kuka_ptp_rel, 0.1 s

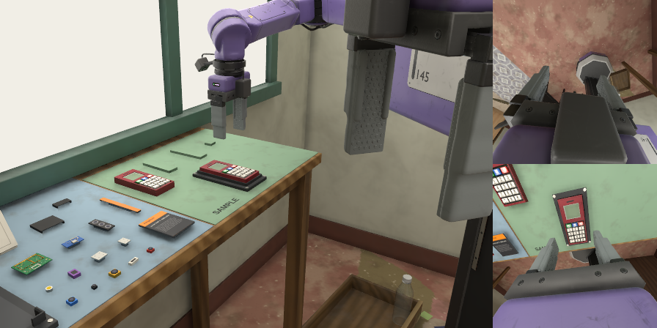R joints 158 88 15 126 57 100 56, 387 -359 122, 0 0 -100, -76 -65 0, 68. L joints 161 -14 -30 101 46 -82 -10, 463 362 326, 0 0 -100, 0 -100 0, 94. Torso joints 741. Base. Camera 640 590 432, -27 -89 -37, -96 29 1

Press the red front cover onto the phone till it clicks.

END
